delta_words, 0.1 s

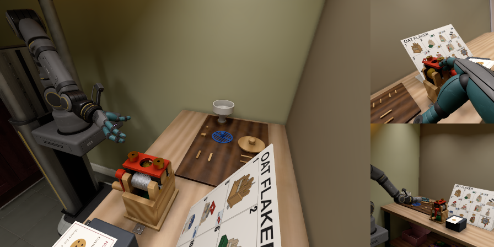R -179 281 453, 90 43 13, 18 -9 -98, 81, tips 13 -30 90, 18 109 91, 3 110 92. Base. Camera 453, -1 51 86, 100 2 0

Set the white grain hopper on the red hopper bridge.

R right 25 up 9 away 62 tipnear 7 ccw 13 tipleft 12t500500500i500500500m500501499 B500500500
